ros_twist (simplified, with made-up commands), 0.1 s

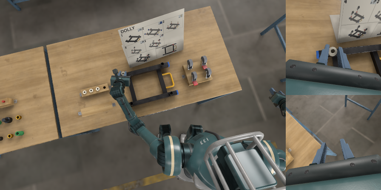R 393 -421 1060, 64 -25 -73, -36 -93 0, 38. L 515 480 983, 72 -3 -69, -4 -100 0, 23. Base. Camera 196 344 1990, 17 1 -98, 2 -100 0

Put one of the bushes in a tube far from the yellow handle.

right_twist: {linear: {x: 0.000, y: 0.000, z: 0.000}, angular: {x: 0.00, y: 0.00, z: 0.00}}
right_gripper: {position: 0.038}
left_twist: {linear: {x: 0.024, y: 0.003, z: -0.054}, angular: {x: -0.01, y: -0.03, z: 0.00}}
left_gripper: {position: 0.000}
cmd_vel: {linear: {x: 0.000, y: 0.000}, angular: {z: 0.00}}
